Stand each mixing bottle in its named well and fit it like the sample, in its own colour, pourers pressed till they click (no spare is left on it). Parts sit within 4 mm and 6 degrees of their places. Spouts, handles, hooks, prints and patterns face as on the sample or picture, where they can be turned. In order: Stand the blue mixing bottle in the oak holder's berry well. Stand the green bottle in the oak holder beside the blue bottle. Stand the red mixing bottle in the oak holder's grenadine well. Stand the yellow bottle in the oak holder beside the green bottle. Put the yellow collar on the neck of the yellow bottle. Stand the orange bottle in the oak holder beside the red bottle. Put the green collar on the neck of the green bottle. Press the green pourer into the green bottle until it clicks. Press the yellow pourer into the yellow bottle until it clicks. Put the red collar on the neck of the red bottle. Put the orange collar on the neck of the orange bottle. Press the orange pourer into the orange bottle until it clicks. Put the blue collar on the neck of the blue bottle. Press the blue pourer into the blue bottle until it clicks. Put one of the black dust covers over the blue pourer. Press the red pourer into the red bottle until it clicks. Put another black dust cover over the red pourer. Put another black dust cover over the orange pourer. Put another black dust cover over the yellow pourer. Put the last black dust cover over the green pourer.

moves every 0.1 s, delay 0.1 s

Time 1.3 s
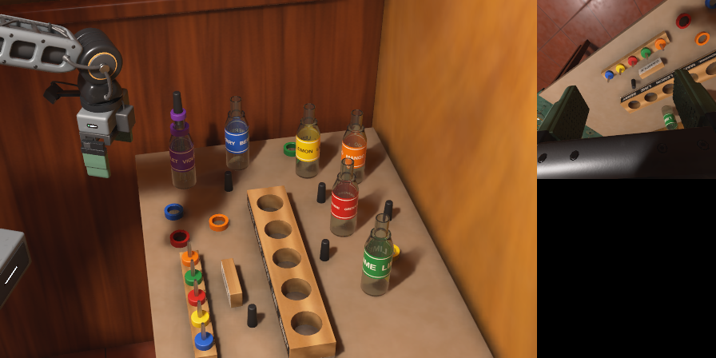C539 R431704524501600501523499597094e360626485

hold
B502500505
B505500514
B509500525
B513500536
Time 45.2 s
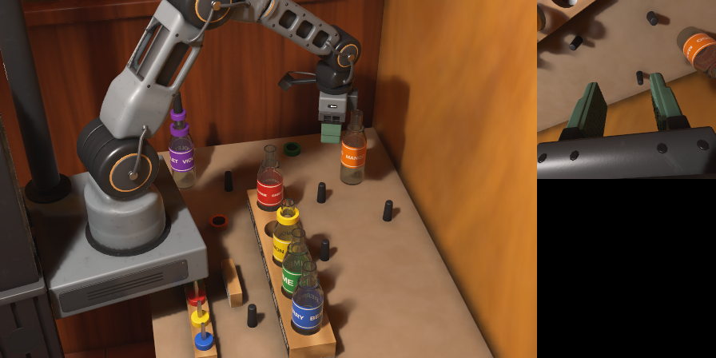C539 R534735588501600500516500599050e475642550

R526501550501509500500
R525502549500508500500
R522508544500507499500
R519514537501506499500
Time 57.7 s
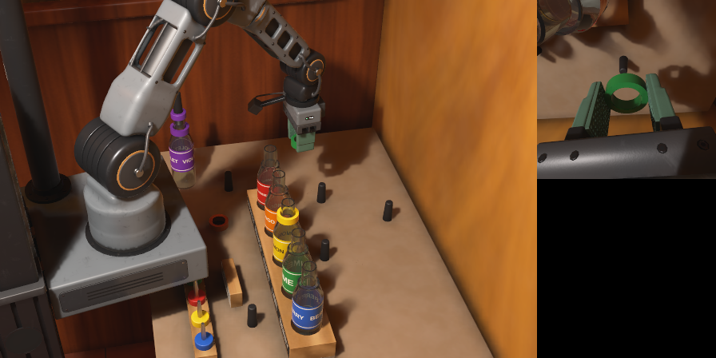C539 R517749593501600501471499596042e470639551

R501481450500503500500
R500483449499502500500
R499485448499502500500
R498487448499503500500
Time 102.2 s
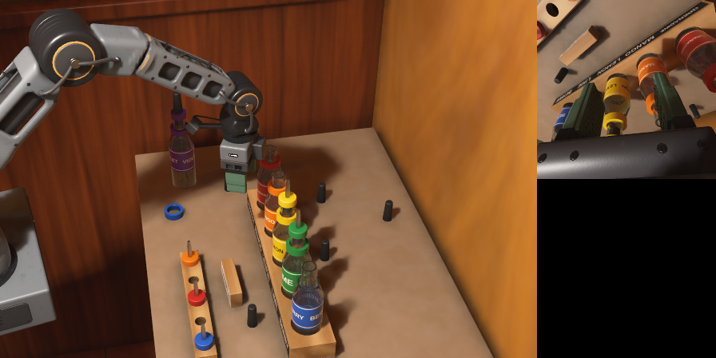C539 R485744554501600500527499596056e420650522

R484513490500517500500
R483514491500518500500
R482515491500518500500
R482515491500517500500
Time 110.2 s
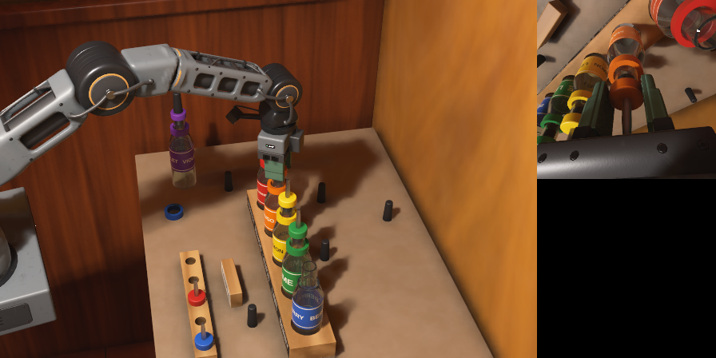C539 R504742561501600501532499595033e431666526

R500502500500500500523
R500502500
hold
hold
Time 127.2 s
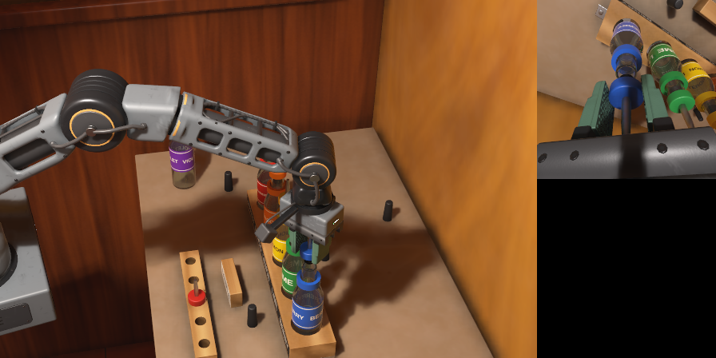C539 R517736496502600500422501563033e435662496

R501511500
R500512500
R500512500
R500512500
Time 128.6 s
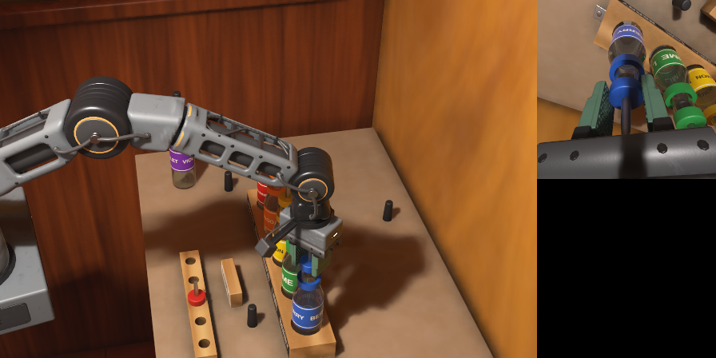C539 R518743496503600500422502563033e437665496

R499501500
R499497500
R499496500
hold
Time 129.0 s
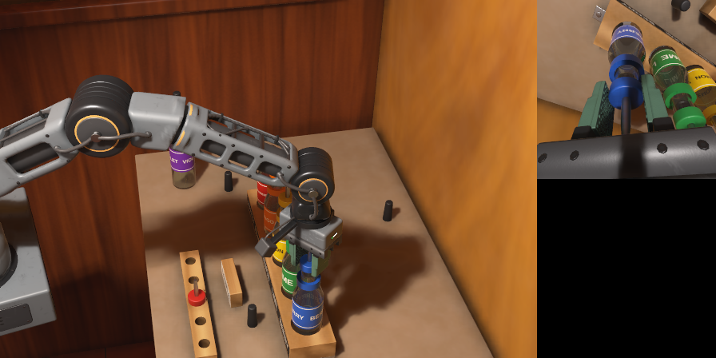C539 R517743496502600500422501563033e437664496

hold
hold
R500500500
R500502500500500500523
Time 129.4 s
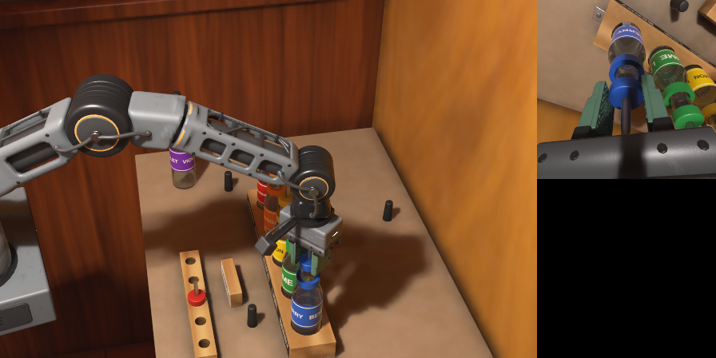C539 R517742496502600500422501563033e437664496

hold
hold
hold
hold
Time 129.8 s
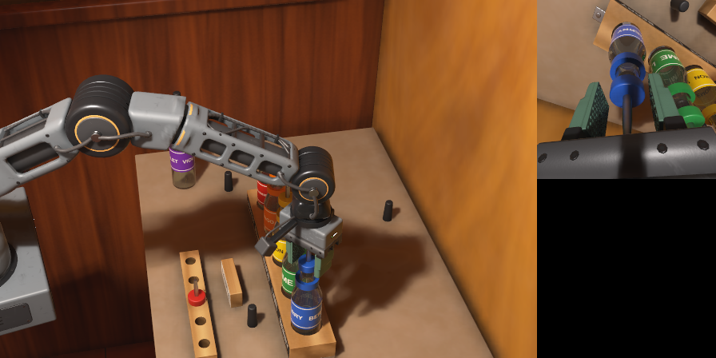C539 R517743496502600500422501563055e437664496

hold
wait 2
R500494500
R500485499
R498471499500501500500
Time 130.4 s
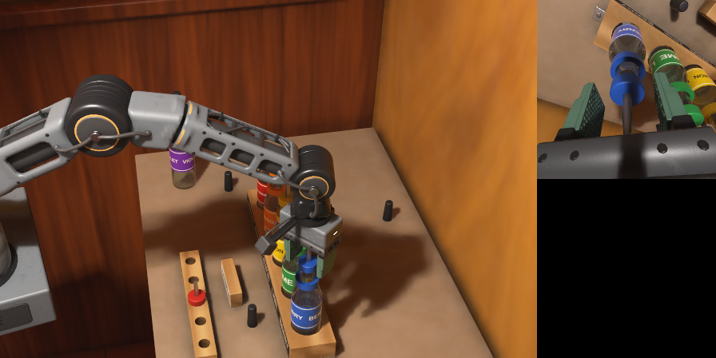C539 R518741496502600500422501563056e437664496

R495462498
R489460495500503500500
R483469492500505500486
R477485491500507500500
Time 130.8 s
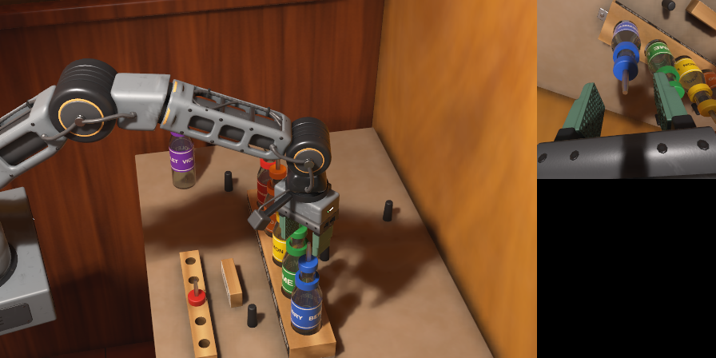C539 R513725494502600500425501566056e430654495

R474503493500509500500
R473521497500511501500
R474535503500513501500
R475544508500514500500
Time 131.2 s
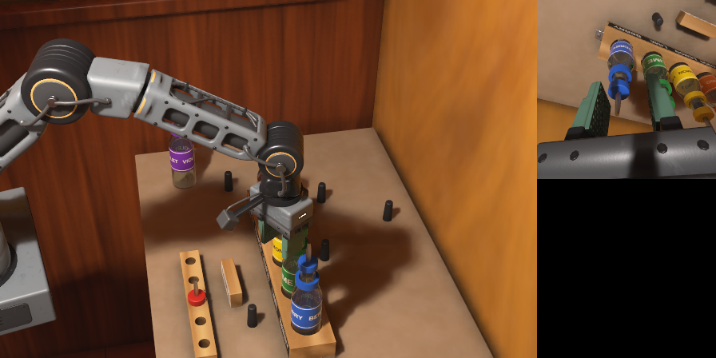C539 R502732493502600500436501577042e424648494

R476546512500514500500
R478546514500513500500
R480547515500512501500
R486548517500511501500
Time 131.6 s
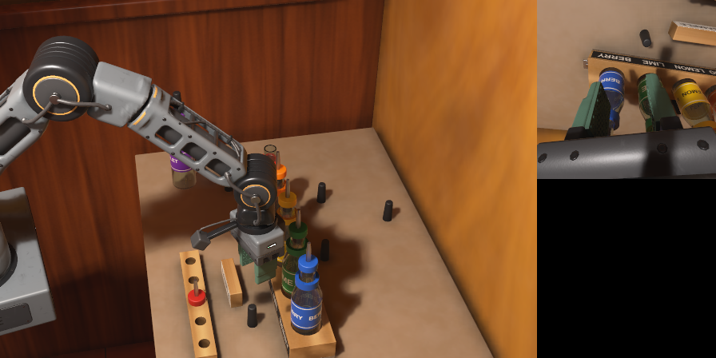C539 R494749497502600500450501587042e425648496

R493548518500510500500
R499547516500508500500
R502543512501506500500
R503532507
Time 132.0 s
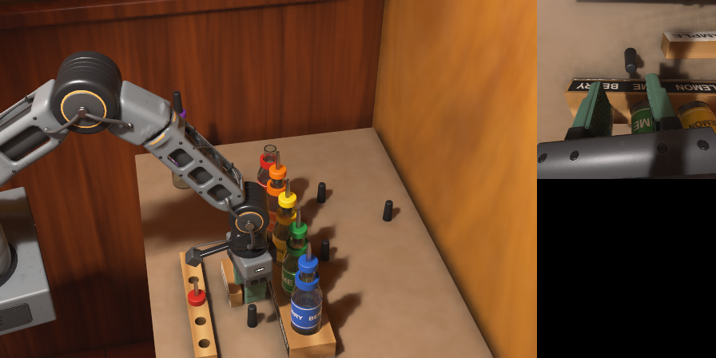C539 R491769504501600500463501593042e432657500

R502521503
R501509501
R500502500
hold
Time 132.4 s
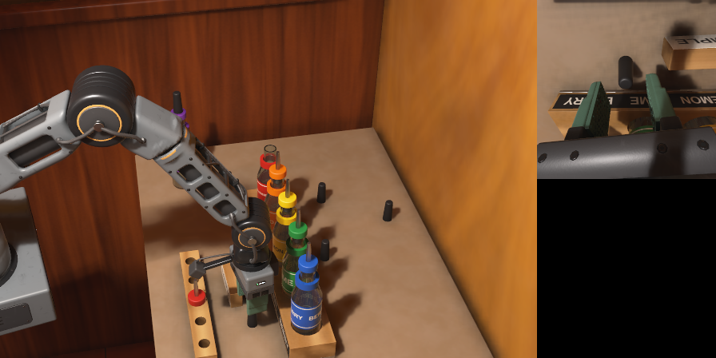C539 R492777506501600501464500593042e436663501

hold
R500510499
R500520499
R500526499
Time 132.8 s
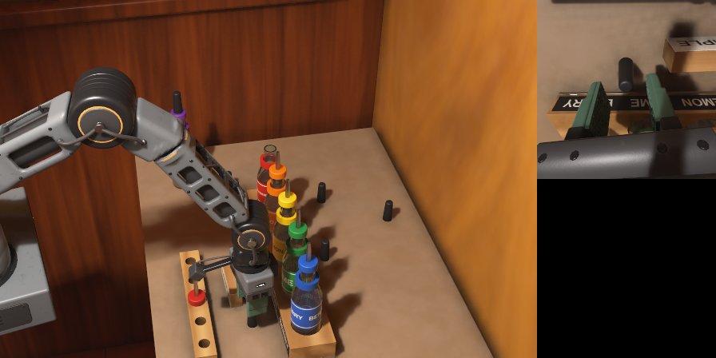C539 R492781505501600501464500593042e437666501

R501524500500500500486
R500518500
R500511500
R500505500
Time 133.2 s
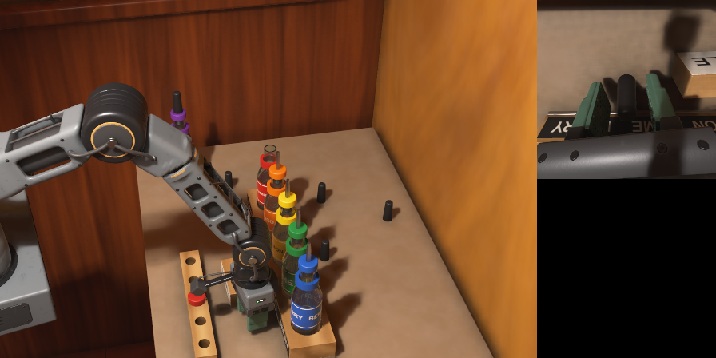C539 R492789505501600501464500593041e440671501

hold
hold
R500500500500500500488
hold
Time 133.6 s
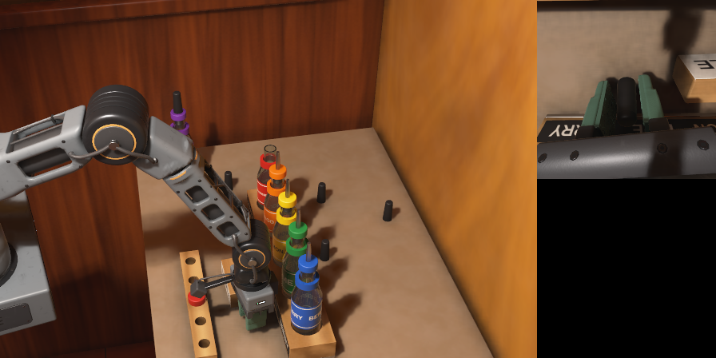C539 R492789505501600501464500593023e440672501

hold
hold
R500500500500500500496
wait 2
R500494500
R499485499
R497473495
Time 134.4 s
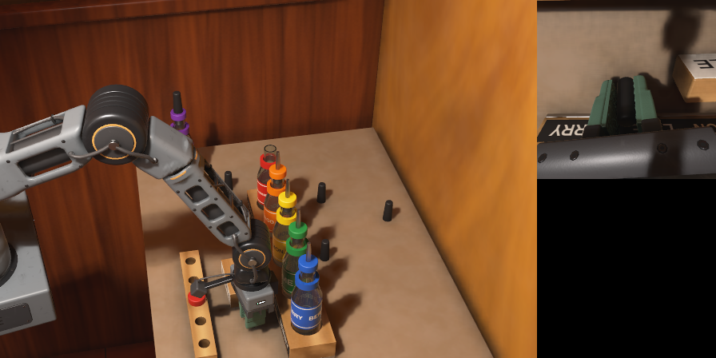C539 R492789505501600501464500593019e440671501

R495463489
R494456484
R493454481
R496453480
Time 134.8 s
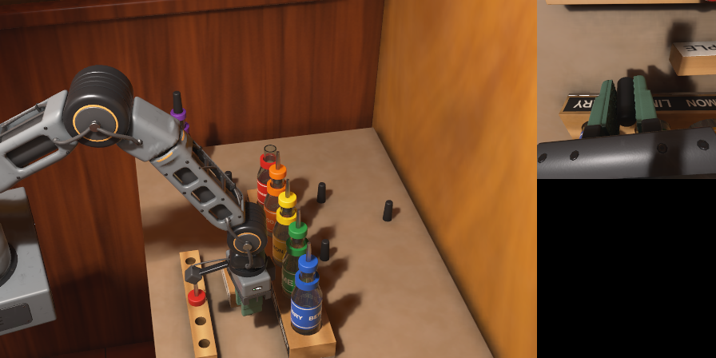C539 R490774501501600501464500593019e434660498

R502453482
R511453488
R519454494499500500500
R526456498
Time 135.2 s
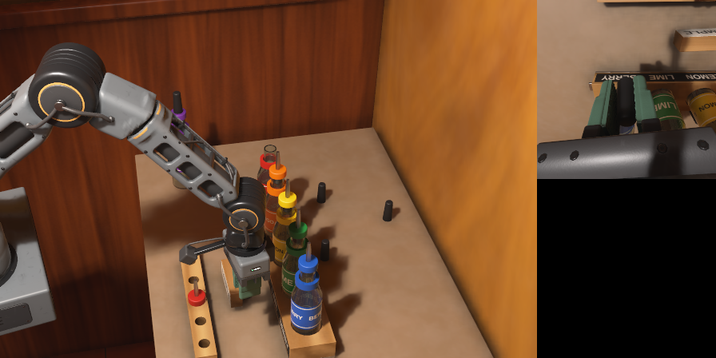C539 R492752494501600501464500593019e425649495

R529458500
R529457499
R528458497
R528460499
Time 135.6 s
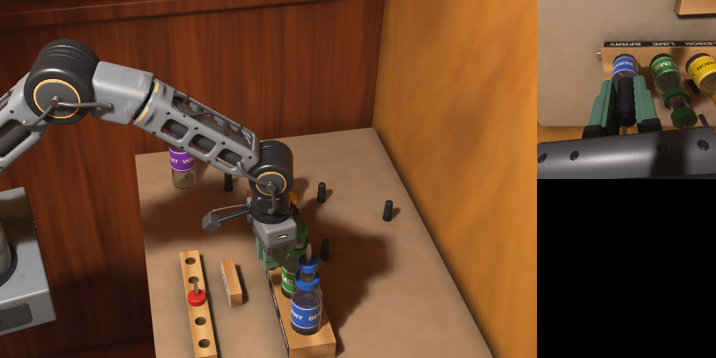C539 R504733494501600500464501593019e426650495

R528466504
R525478507
R520491507
R513504505
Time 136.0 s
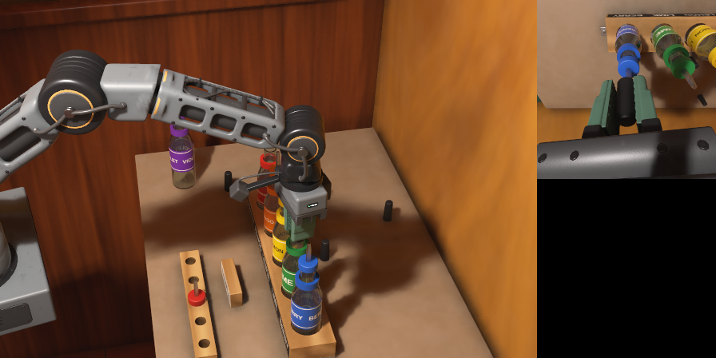C539 R514721495501600500464500593019e431656495

R506510503
R502509501
hold
hold
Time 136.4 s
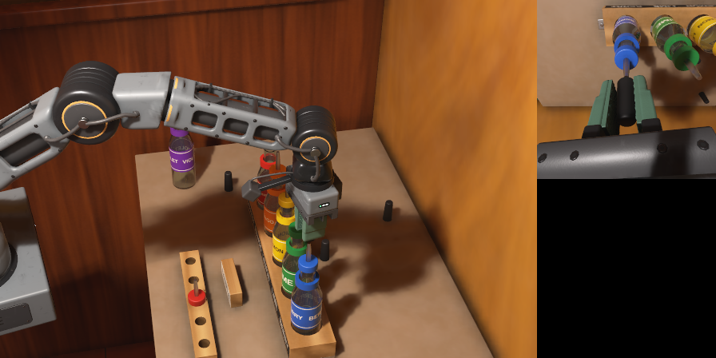C539 R517723496501600500464501593019e433659496

hold
R499504500
R499509500
R499515500
R500519500
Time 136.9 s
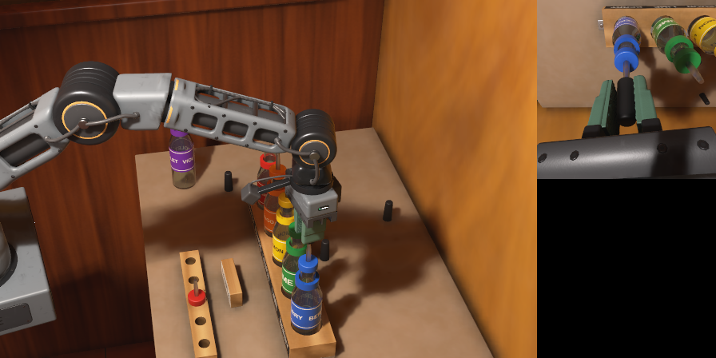C539 R517725496501600500464500593019e433659496

R500522500
R500521500
R500516500
R500511500500500500523
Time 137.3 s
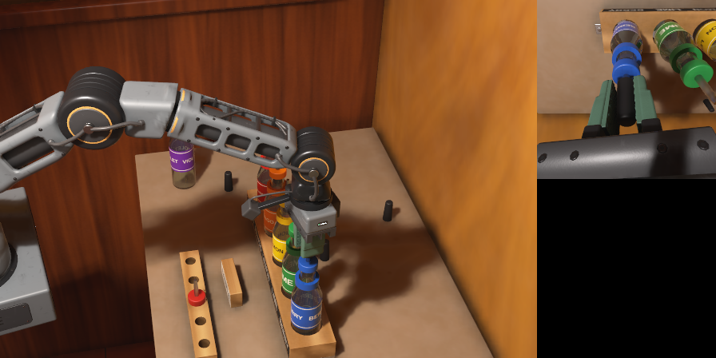C539 R517735496501600500464500593019e435661496

R500506500
hold
hold
hold
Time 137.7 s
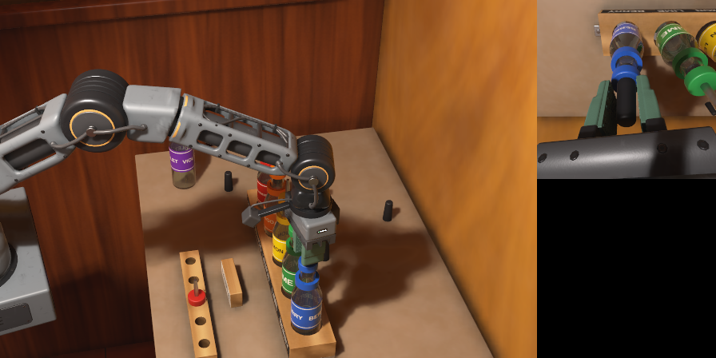C539 R517737496501600500464500593029e435662496

hold
hold
hold
R500493500500500500514
R499484500
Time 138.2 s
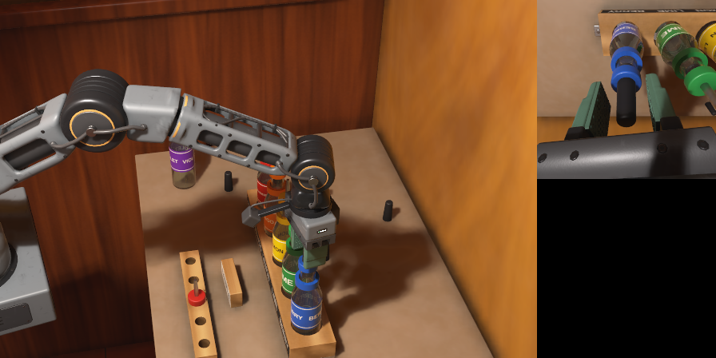C539 R517737496501600500464500593042e435662496

R497472499500499500500
R493465497500497500500
R486469495500493500500
R479480494501488499500
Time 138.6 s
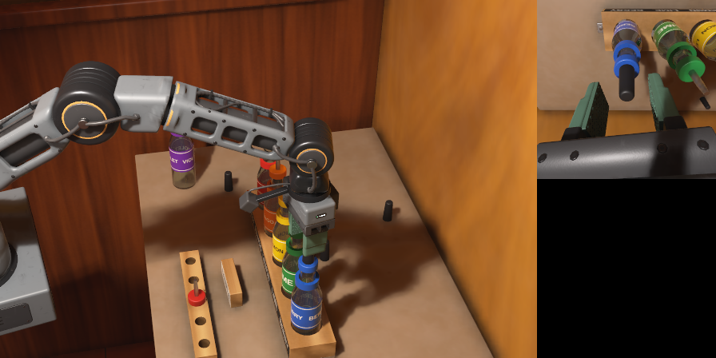C539 R515725495501600500461501592055e430655495

R474494495501485499500
R472504496501483499500
R474512500500482499500
R478515503500482499500
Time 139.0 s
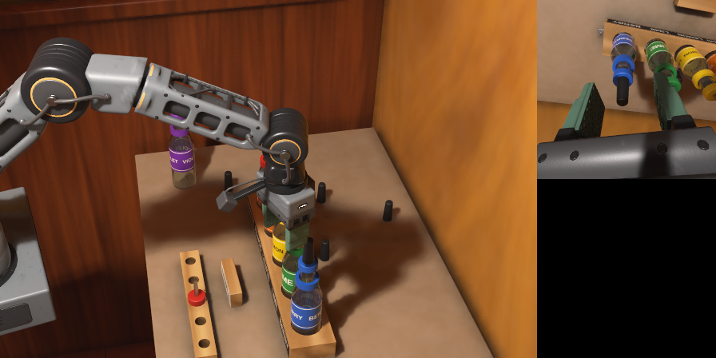C539 R504723493503600501441501581056e421645494

R481518507501483500500
R483520509501483500500
R485520511501482499500
R485520512501482499500
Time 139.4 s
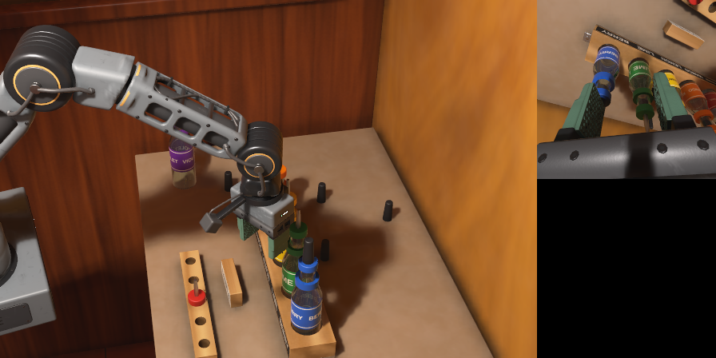C539 R497730496503600503425501566056e419643495

R484521512501482500500
R484520511501482500500
R484519511501483499500
R483519511502483499500
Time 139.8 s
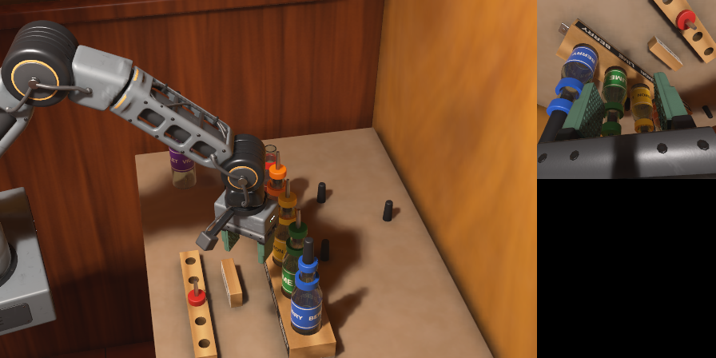C539 R490739501503600505410501543056e418642497

R481520511502482500500
R479520511501482500500
R477520513501483500500
R476520514501483500500
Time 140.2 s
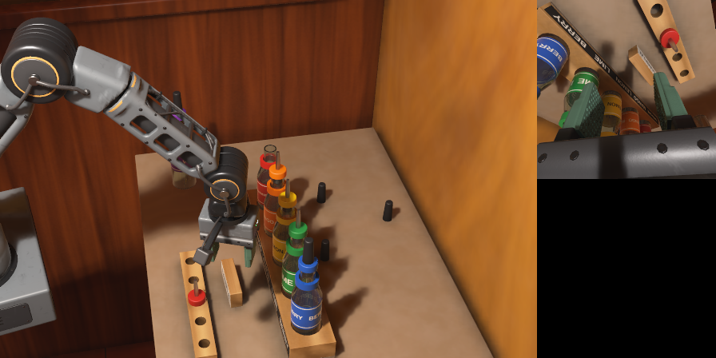C539 R481748506502600507401501516056e417641499

R473522517501482500500
R472524519502482500500
R473528518502485500500
R477532516501488500500
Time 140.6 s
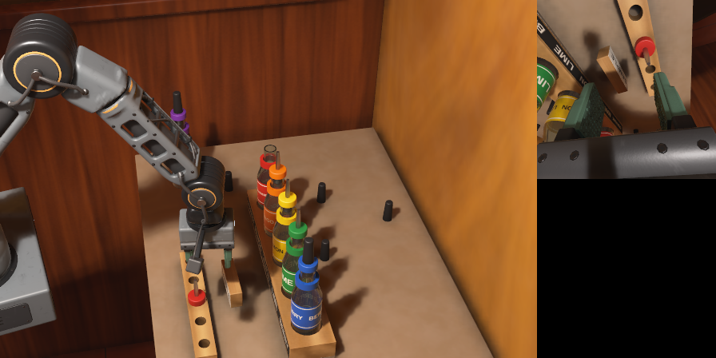C539 R469758513500600510401501490056e418642502

R485528511500492500500
R493519505
R498509501
R500503500
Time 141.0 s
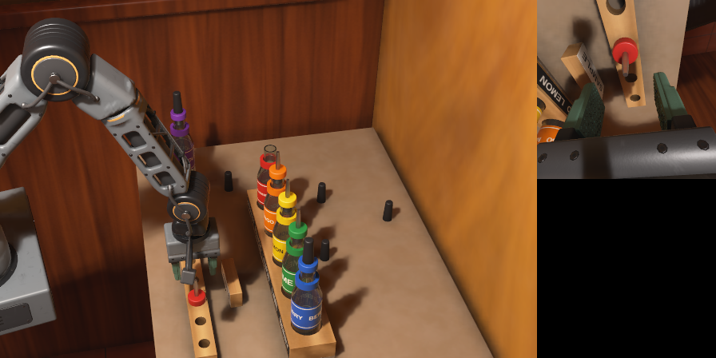C539 R464768517499600510402501481056e421646504

hold
hold
R500513500
R500527500
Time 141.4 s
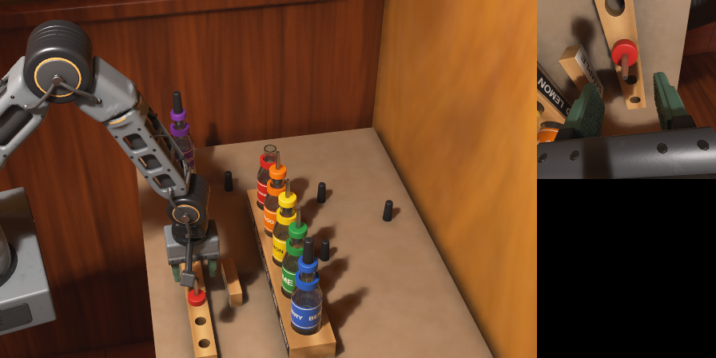C539 R464770517499600510402501481056e423647505

R501534500
R501532500500500500486
R499524500
R500515500
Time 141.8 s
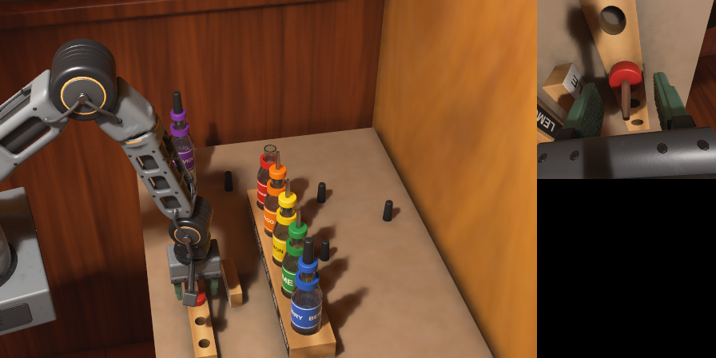C539 R464784517499600510402501481056e431656506

R500506500
hold
hold
R500500500500500500460
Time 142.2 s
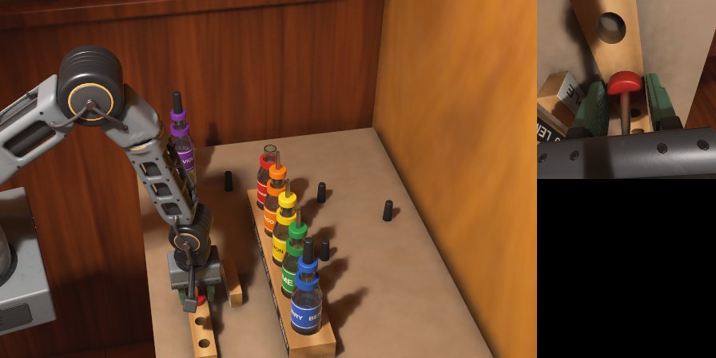C539 R464785517499600510402501481042e432658506

R500500500500500500460
R500500500500500500466
hold
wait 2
R500493500
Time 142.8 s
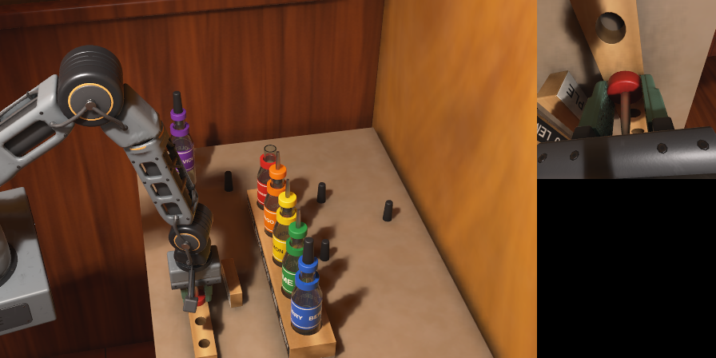C539 R464785517499600510402501481032e432658506

R500485500
R501476501500501500500
R503470505
R508464515500504500500
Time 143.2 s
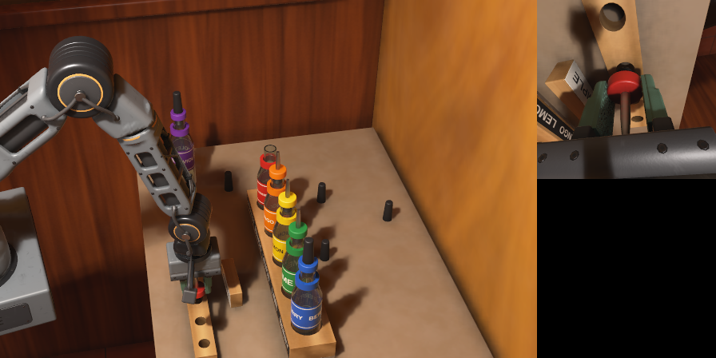C539 R464778517499600510402501482032e429653506

R513460526500508500500
R517461535500511500500
R519465540501512500500
R520469542501514500500
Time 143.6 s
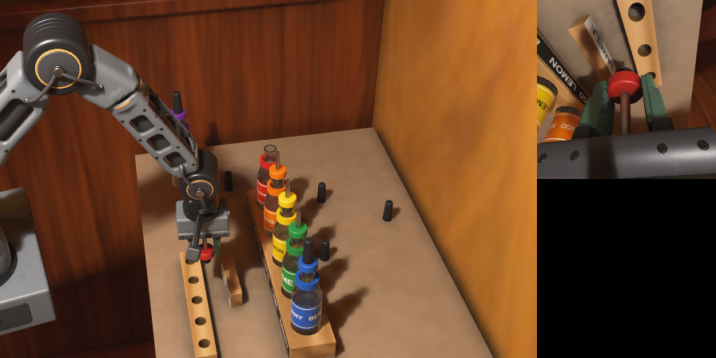C539 R471760531501599510400501496032e419645511

R521470543500516500500
R521471543500517501500
R521473543500518500500
R521475543501518500500
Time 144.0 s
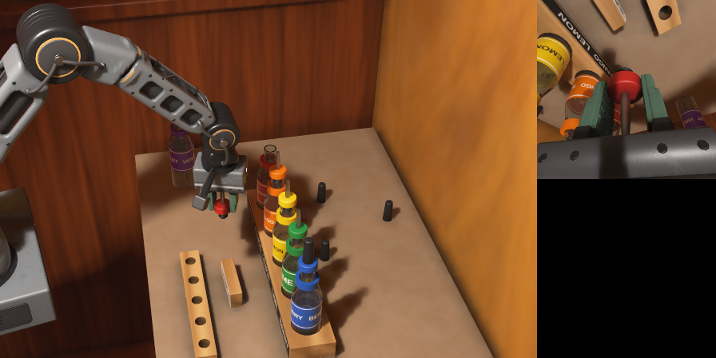C539 R480747550503600510402501520032e417646517

R520477542501519500500
R521478542500519500500
R524477542500518500500
R528477541500517500500
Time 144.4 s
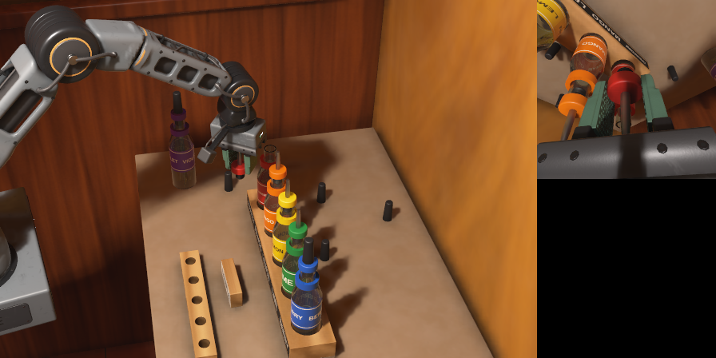C539 R487739566505599509410500543032e419649523

R530478539500516500500
R527486533500513499500
R523495526501509499500
R515505516501505499500
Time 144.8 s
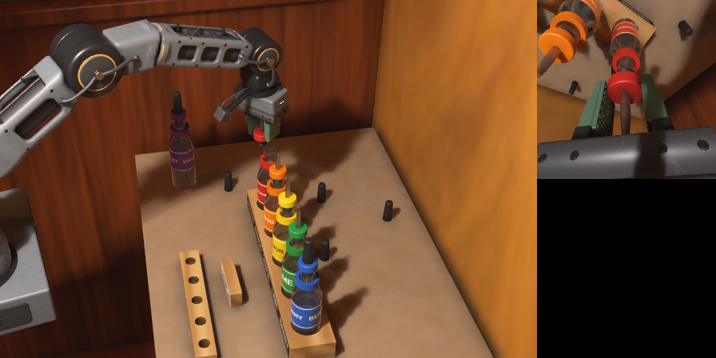C539 R498731581506600507421500561032e425662531

R508511507
R503508502
R501503500
hold
